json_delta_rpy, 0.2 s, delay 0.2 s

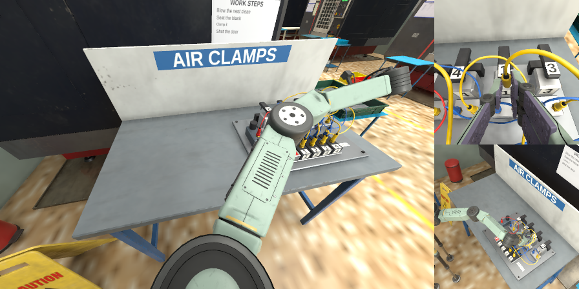R 813 -507 172, 76 11 -64, 11 -99 -4, 12. Base. Head -4 44. Camera 238 -6 491, 72 -5 -69, -7 -100 0

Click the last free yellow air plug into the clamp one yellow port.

{"arm": {"position": {"x": -4.7, "y": -3.7, "z": -17.5}, "grip": 0.00}}
